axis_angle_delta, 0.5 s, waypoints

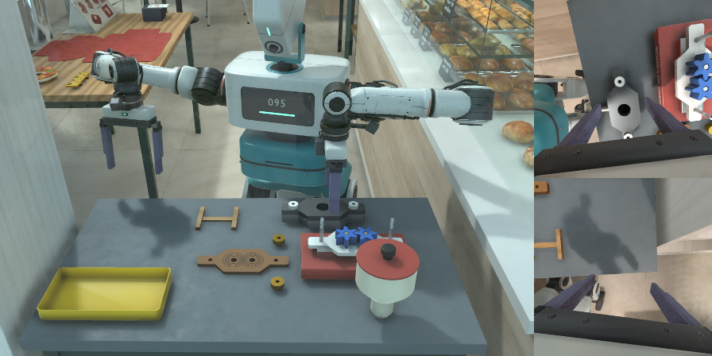R 343 -340 94, 14 1 -99, 8 -100 0, 128. L 309 190 71, 0 0 -100, 96 27 0, 100. Base. Camera 1384 386 788, -81 -27 -52, -31 95 -3

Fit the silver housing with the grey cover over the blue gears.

left position: 0.1 0.0 -5.0
base: 0.0 0.0 0.0
